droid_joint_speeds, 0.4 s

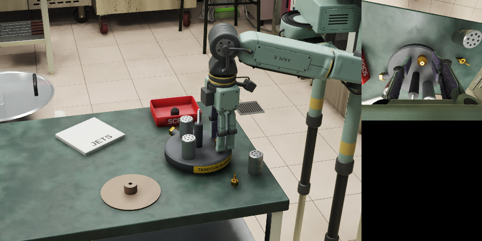R joints -103 103 72 106 72 103 159, 528 341 54, 0 0 -100, -26 97 0, 48. Torso joints 547. Base. Camera 784 1562 803, -11 -86 -49, -99 13 0

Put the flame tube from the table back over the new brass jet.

[0.00, 0.18, -0.08, -0.10, -0.10, 0.07, -0.39, 0.60, 0.000, 0.000, 0.000, 0.000]
